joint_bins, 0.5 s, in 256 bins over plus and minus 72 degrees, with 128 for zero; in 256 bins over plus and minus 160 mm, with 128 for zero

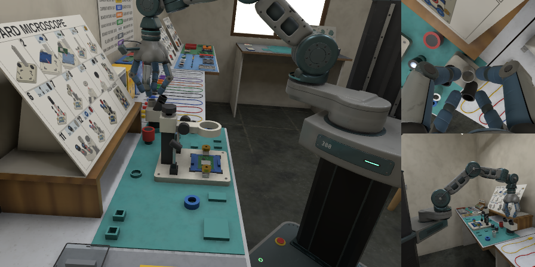R joints 93 -41 45 66 0 69 87, 353 -554 934, 0 0 -100, -76 -65 0, 39, tips 0 -28 157, 30 0 157, 0 30 157, -30 0 157. Torso joints 589. Base. Camera 868 204 1215, -64 -63 -43, -72 69 7

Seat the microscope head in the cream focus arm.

129 127 131 131 128 122 128 60 128 128 128 127 128 129 128 128 129 128 128 128 128 128 128 128
